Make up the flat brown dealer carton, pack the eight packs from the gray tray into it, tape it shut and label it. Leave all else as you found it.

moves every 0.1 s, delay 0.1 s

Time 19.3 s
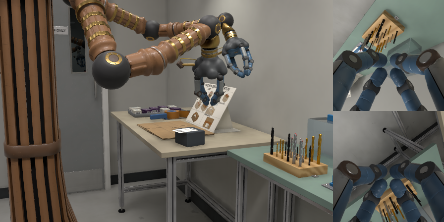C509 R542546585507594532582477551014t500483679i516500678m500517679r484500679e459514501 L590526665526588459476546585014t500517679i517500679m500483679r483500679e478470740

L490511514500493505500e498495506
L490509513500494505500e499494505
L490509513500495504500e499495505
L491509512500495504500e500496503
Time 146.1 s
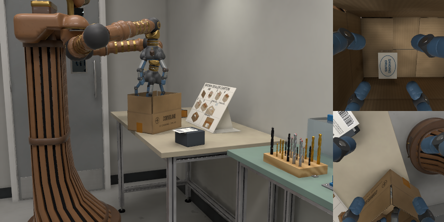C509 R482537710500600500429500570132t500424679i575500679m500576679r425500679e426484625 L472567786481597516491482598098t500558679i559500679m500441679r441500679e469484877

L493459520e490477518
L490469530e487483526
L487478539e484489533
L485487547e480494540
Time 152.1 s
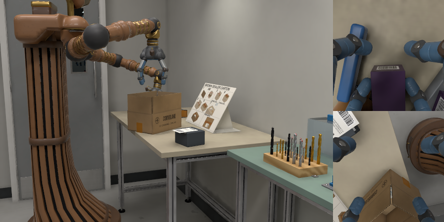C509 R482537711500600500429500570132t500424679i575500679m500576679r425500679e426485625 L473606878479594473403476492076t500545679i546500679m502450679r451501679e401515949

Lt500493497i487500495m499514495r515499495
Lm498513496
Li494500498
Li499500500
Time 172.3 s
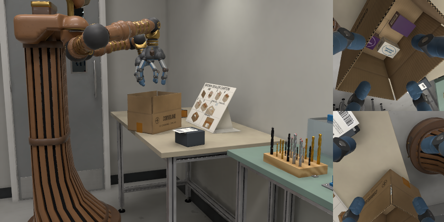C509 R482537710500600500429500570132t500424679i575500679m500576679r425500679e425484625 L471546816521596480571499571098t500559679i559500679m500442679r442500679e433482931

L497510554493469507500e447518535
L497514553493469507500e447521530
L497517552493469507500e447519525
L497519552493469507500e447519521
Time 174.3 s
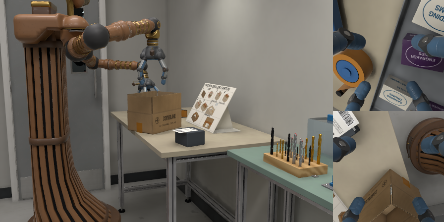C509 R482537711500600500429500570132t500424679i575500679m500576679r425500679e426485625 L468592908520594472404524513098t500559679i559500679m500442679r442500679e353519955

hold
L499499499
hold
hold
L499514499
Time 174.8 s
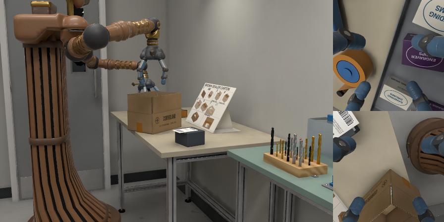C509 R482537711500600500429500570132t500424679i575500679m500576679r425500679e426485625 L468591908520594472404525513098t500559679i559500679m500442679r442500679e353519955

L500528499t500497500i498500500m500502500r503500500
L500531499t500492500i492500500m500508500r508500500
L499526500t500488500i488500500m500511500r512500500
L498515500t500488500i488500500m500511500r512500500
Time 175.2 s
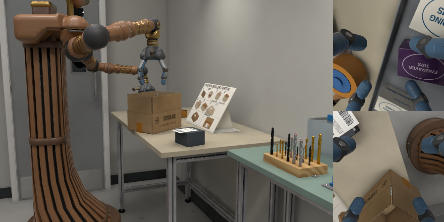C509 R482537711500600500429500570132t500424679i575500679m500576679r425500679e426485625 L468603907520594472404524513087t500553679i554500679m500446679r447500679e354525954

Lt500499500i497500500m500503500r501500500
Lt500498499i498500499m500503499r505503498
Lt500494497i493500497m500507497r512504496
Lt500490497i489500496m500511496r516504495
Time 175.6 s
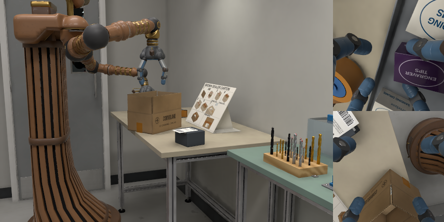C509 R482537711500600500429500570132t500424679i575500679m500576679r425500679e426485625 L468605907520594472404525513076t500549679i547500678m500454678r450498679e353528953

Lt500491497r514504496
Lt500488497i492500498m500508498r515506496
Lr514508496
L500496499r514509496e504495502
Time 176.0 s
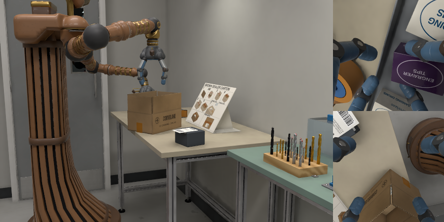C509 R482537711500600500429500570132t500424679i575500679m500576679r425500679e426485625 L468605907520594472404525513062t500547678i535500674m500465674r454494678e353528953

L500481497e505487504
L500465495500499500500r514511496e505481505
L501457490e509478505
L503455482500498501500e515478505
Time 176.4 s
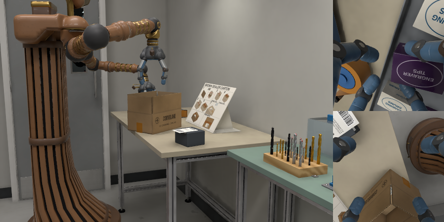C509 R482537711500600500429500570132t500424679i575500679m500576679r425500679e426485625 L469595906520594472404524512060t500546679i533500674m500467674r454494678e354523955

L505456474501497501500e520477505
L507459468501497501500i501500500r514512495e526478504
L507463462500497501500e532479502
L508466458500497501500e536479501
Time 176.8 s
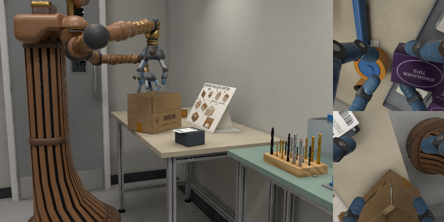C509 R482537711500600500429500570132t500424679i575500679m500576679r425500679e426485625 L471576894520595475403523508060t500547679i533500674m500467674r454495678e361512957

L509469455501496501500e540479500
L509471453501496501500r513513495e543481498
L509472453500497501500e546481494
Re501499500 L510472453500497501500e548480491
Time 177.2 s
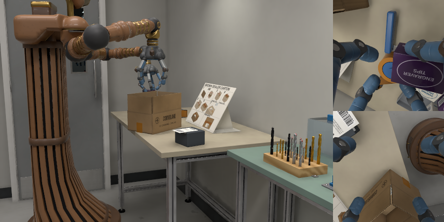C509 R482537711500600500429500570132t500424679i575500679m500576679r425500679e426485625 L475563874520595477402521503060t500547679i534500674m500467674r454495678e378503957

Re501501500 L510472453500496500500e550478488
L509472453501496500500e550476484
L509472453501497501500e551477481
L509475452500497501500e551477476
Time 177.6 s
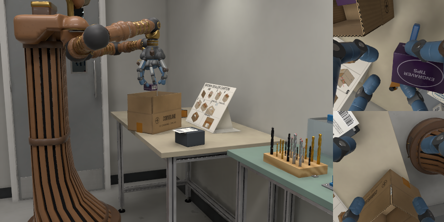C509 R482537711500600500429500570132t500424679i575500679m500576679r425500679e426485625 L480551853520596480402520497060t500547679i534500674m500467674r453495678e400492951

L510479451500497500500e550479473
L509483450500497500500e549482470
L510489450500496500500e548485467
L510496450501496500500e548489463
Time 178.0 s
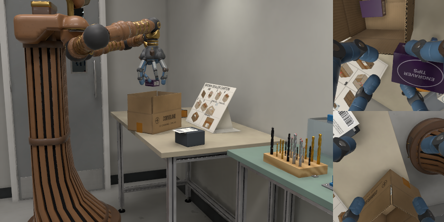C509 R482537710500600500429500570132t500424679i575500679m500576679r425500679e426485625 L485543831520596482402519492060t500547679i534500674m500467674r453496678e422482939

L508507454e543498464
L507516461500498500500e535504469
L505527471e526512477
L504537480e519519484
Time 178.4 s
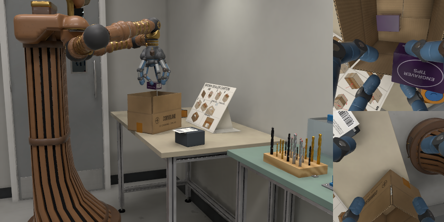C509 R482537710500600500429500570132t500424679i575500679m500576679r425500679e426485625 L489548812520597484402518488060t500547679i534500674m500467674r454496678e441479923

L501546490e512528492
L499551497e507533497
L499554500e504534499
L499554502e503533499
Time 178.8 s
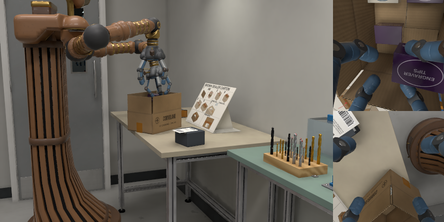C509 R482537710500600500429500570132t500424679i575500679m500576679r425500679e426485625 L490569807520597484402518488060t500547679i534500674m500467674r453496678e447489918

L498553502e501533499
L498551502e500532499
L498546502e499530499
L498539501t500492497r510504497e500526496
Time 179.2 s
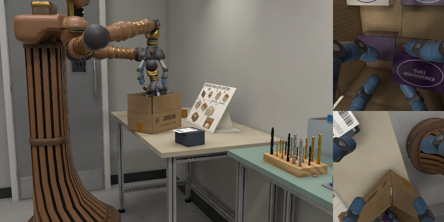C509 R482537710500600500429500570132t500424679i575500679m500576679r425500679e426485625 L490592807520597484402518488060t500547679i534500674m500467674r453496678e448503917

L498531502t500497499r504503499e499523497
L498523502t500501500m500499500r500501500e499516498
L498512501t500502500i502500500m500498500r498502500
Lt500502500i503500500m500497500r498501500
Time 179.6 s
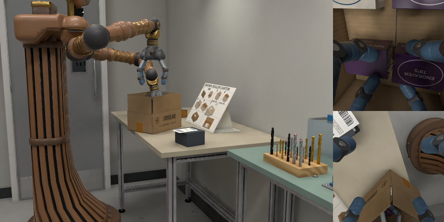C509 R482537710500600500429500570132t500424679i575500679m500576679r425500679e426485625 L490605807520597484402519488062t500549679i534500674m500467674r452494678e448513916

Lt500502500i504500501m500496501r498501500
Lt500505500i510500502m500490502r495502500
L499500501t500509500i517500503m500479504r489504500
Lt500506500i516500504m500475505r491504501
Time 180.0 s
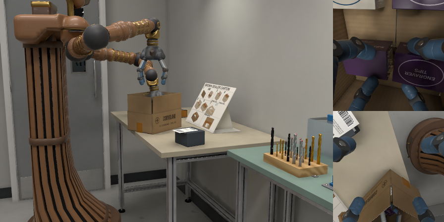C509 R482537710500600500429500570132t500424679i575500679m500576679r425500679e426485625 L490605807521596484403519488073t500553679i541500675m500460675r448496678e448513916

L499500502t500502500i512500503m500484503r496503501
L498500502m500495501r501501500
L498500502i503500501m500501500r502501500
Li502500500
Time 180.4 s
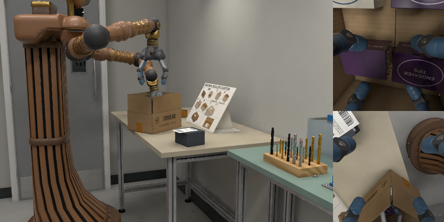C509 R482537710500600500429500570132t500424679i575500679m500576679r425500679e426485625 L490605807520597484403519488097t500557679i555500679m500441679r442499679e448513916

hold
hold
L499481501t500502500i502500500m500499500r499500500
L499461501e501477503
L499450500t500501500e502469502
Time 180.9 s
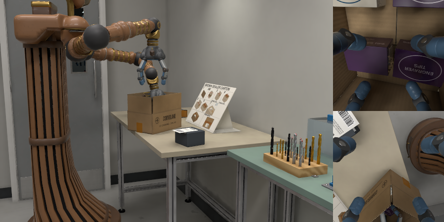C509 R482537710500600500429500570132t500424679i575500679m500576679r425500679e426485625 L490600807521597484403519488097t500558679i558500679m500442679r442500679e448512917

L499448500r499500500e501470502
L498446501e500469503
L499445501e498467503
L499446502e498468500
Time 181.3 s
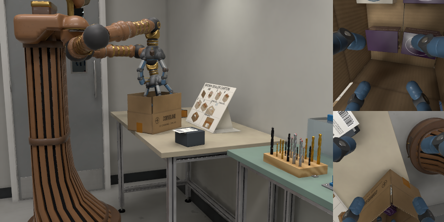C509 R482537710500600500429500570132t500424679i575500679m500576679r425500679e426485625 L490576807521596484403519488098t500559679i558500679m500441679r442500679e447498918

L499447505501502501500e496471502
L500452512502506501500e492472505
L500459521504509500500
L500469531506513500500
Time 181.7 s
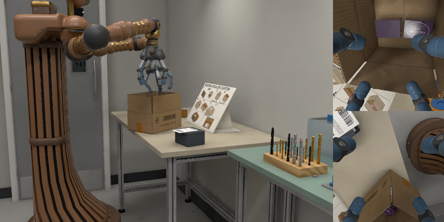C509 R482537710500600500429500570132t500424679i575500679m500576679r425500679e426485625 L490555811519597485402519494098t500559679i558500679m500441679r442500679e445484920

L500478540507517501500
L500488548508519502500e477494520
L500496553509521502500e475496521
L501500555509522502500e475498520
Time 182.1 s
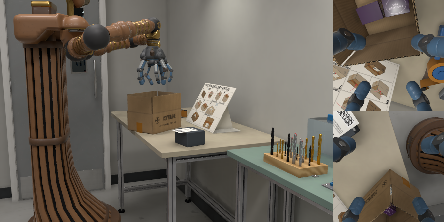C509 R482537710500600500429500570132t500424679i575500679m500576679r425500679e426485625 L490546829515598491404517522098t500559679i558500679m500441679r442500679e435478928

L501502556509522503500e476502519
L500506555508522503500e477502516
L500509554508522504500
L500512554508522504500
